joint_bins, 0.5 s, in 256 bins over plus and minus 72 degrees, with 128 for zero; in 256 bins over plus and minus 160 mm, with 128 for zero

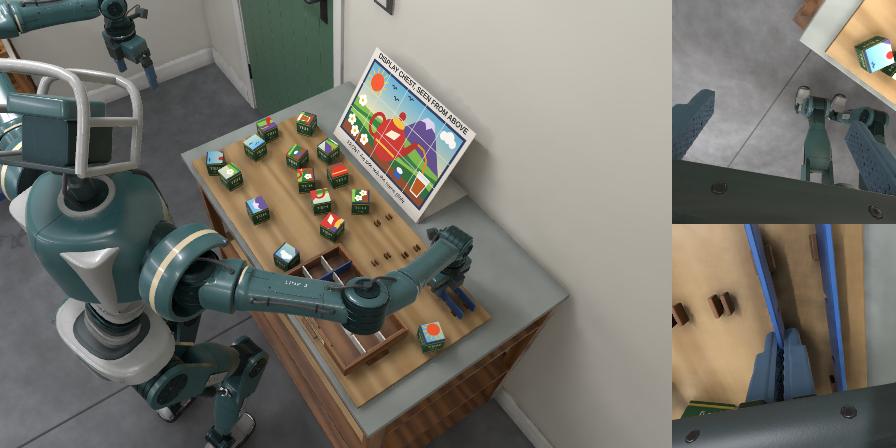R joints 83 66 -102 60 -83 73 -76, 474 -556 835, -1 0 -100, 94 -35 -1, 3. L joints -20 128 24 102 125 -83 24, 414 358 1104, 0 0 -100, 0 -100 0, 110. Torso joints 380. Base. Camera -205 -731 2011, 48 35 -81, 59 -81 0

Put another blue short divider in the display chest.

138 135 131 139 124 139 138 1 128 128 128 128 128 128 128 255 128 128 128 128
